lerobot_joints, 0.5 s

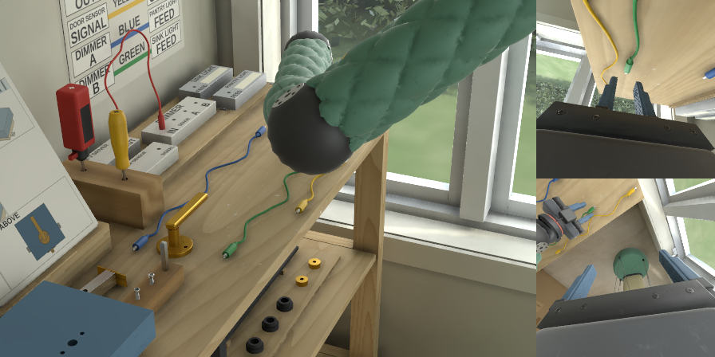R joints 127 19 -143 120 109 -42 76, 637 -68 341, 0 0 -100, 0 -100 0, 110. L joints 43 39 -69 96 68 -51 -27, 745 62 52, 16 -55 -82, 96 28 0, 30. Torso joints 880. Camera -252 1356 795, 59 -65 -48, -75 -66 -2
{"right_j1.pos": 126.7, "right_j2.pos": 18.6, "right_j3.pos": -143.3, "right_j4.pos": 119.9, "right_j5.pos": 109.1, "right_j6.pos": -42.1, "right_j7.pos": 76.0, "right_grip.pos": 100, "left_j1.pos": 43.1, "left_j2.pos": 38.5, "left_j3.pos": -69.5, "left_j4.pos": 96.2, "left_j5.pos": 68.0, "left_j6.pos": -50.5, "left_j7.pos": -26.6, "left_grip.pos": 27, "t1.pos": 880.2}

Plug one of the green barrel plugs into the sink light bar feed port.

{"right_j1.pos": 126.7, "right_j2.pos": 18.6, "right_j3.pos": -143.3, "right_j4.pos": 119.9, "right_j5.pos": 109.1, "right_j6.pos": -42.1, "right_j7.pos": 76.0, "right_grip.pos": 100, "left_j1.pos": 42.3, "left_j2.pos": 38.0, "left_j3.pos": -69.5, "left_j4.pos": 94.7, "left_j5.pos": 67.8, "left_j6.pos": -49.1, "left_j7.pos": -27.5, "left_grip.pos": 27, "t1.pos": 880.2}
